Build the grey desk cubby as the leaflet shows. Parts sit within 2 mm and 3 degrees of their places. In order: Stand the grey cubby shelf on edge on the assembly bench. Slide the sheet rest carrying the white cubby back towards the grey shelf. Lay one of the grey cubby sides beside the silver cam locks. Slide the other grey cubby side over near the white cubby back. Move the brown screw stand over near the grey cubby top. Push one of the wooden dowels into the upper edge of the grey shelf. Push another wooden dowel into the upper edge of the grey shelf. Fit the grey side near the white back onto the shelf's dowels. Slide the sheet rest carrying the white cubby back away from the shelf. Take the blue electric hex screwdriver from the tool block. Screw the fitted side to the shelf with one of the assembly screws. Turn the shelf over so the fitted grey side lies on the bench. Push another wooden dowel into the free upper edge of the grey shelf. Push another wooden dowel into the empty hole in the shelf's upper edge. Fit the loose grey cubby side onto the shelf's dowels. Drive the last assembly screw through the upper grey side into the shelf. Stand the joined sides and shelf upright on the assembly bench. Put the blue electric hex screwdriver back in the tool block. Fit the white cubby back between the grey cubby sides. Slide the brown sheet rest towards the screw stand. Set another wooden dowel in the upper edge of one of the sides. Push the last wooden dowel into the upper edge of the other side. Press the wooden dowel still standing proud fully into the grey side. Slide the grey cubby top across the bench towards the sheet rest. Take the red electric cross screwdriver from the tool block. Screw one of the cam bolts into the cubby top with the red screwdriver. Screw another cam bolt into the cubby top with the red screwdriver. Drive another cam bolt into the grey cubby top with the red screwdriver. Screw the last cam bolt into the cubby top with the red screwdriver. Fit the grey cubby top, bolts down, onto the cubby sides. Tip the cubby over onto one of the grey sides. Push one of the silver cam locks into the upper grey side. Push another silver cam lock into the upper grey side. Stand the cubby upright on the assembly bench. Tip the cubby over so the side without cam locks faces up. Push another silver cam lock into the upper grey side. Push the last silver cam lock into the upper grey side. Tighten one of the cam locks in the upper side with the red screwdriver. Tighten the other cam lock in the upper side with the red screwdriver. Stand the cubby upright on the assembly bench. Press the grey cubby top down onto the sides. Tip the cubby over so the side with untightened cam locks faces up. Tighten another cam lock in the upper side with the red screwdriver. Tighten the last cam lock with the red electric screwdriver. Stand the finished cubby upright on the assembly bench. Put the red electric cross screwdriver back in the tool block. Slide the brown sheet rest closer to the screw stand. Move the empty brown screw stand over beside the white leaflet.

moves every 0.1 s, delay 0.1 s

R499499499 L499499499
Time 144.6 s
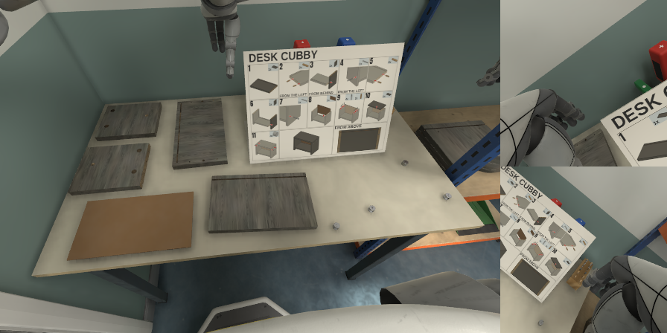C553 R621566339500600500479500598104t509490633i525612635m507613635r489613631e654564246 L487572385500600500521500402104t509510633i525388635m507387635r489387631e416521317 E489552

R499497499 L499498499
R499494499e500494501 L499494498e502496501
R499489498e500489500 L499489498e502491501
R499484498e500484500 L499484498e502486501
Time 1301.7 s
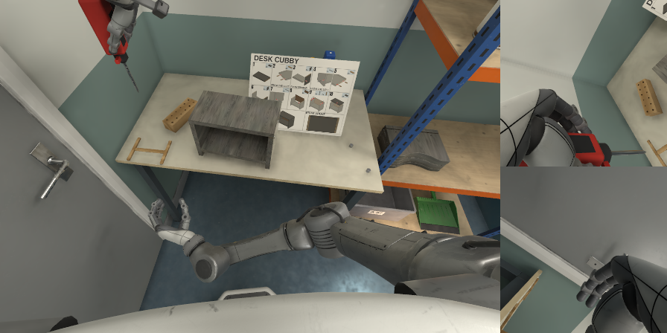C556 R437671326480500598402495480046t514520634i525581636m507582635r489582631e548632293 L427569377447585495505498400035t514476634i525424636m507424635r489425631e395492299 E495556

Lt516449475
Lt516449475
Lt516449475
Lt516449475
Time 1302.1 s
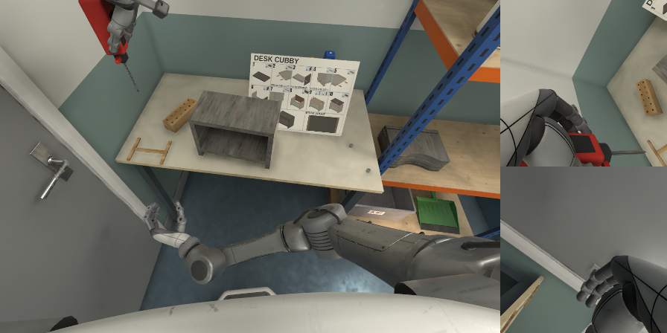C556 R435672324479501598402500479046t514520634i525581636m507582635r489582631e547632292 L427569377447585495505498400035t514476634i525424636m507424635r489425631e395492299 E495556

Lt516449475
Lt516449475 B501501498
Lt516449475 B506508490
Lt516449475 B514518475
Lt516449475 B523530459
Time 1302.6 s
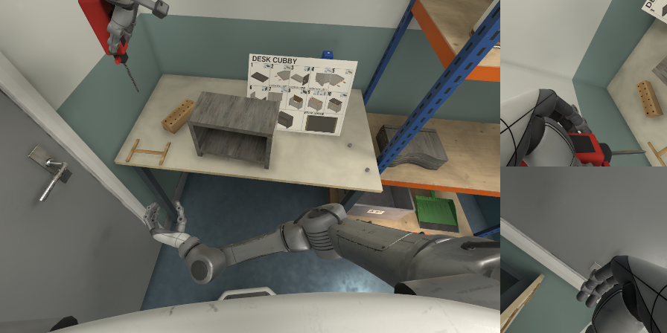C556 R434671325479500598402500479046t514520634i525581636m507582635r489582631e546632293 L427568377447585496505498400035t514476634i525424636m507424635r489425631e394492299 E495556

Lt516449475 B530539445
Lt516449475 B536545436
Lt516449475 B540548430
Lt516449475 B542550429
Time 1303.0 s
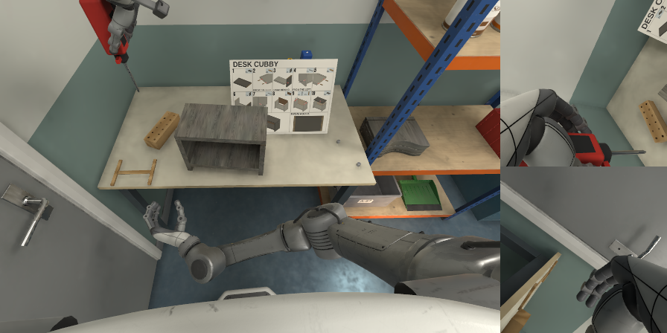C556 R435672325479501598402500479046t514520634i525581636m507582635r489582631e548632292 L427569378447585495505498400035t514476634i525424636m507424635r489425631e396492296 E495556

Lt516449475 B539547432
Lt516449475 B534542439
Lt516449475 B528535449
Lt516449475 B520526463
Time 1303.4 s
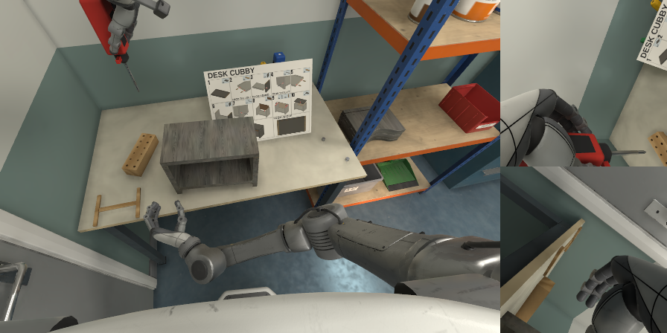C556 R436672324479501598402500479046t514520634i525581636m507582635r489582631e549632291 L428569377447585495505497400035t514476634i525424636m507424635r489425631e397492295 E495556

Lt516449475 B511515480
Lt516449475
Lt516449475
Lt516449475
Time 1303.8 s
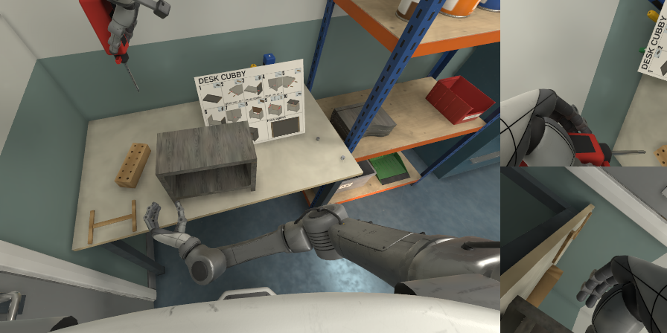C556 R436672324479501598402500479046t514520634i525581636m507582635r489582631e548632291 L428569376447585495505498400035t514476634i525424636m507424635r489425631e396491299 E495556

Lt516449475
Lt516449475
Lt516449475
Lt516449475
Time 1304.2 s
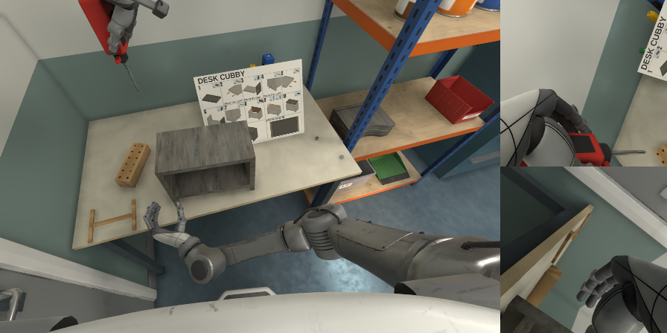C556 R435672324479501598402500479046t514520634i525581636m507582635r489582631e546632292 L427569377447585495505498400035t514476634i525424636m507424635r489425631e395492299 E495556

Lt516449475
Lt516449475
Lt516449475
R501498502 Lt516449475
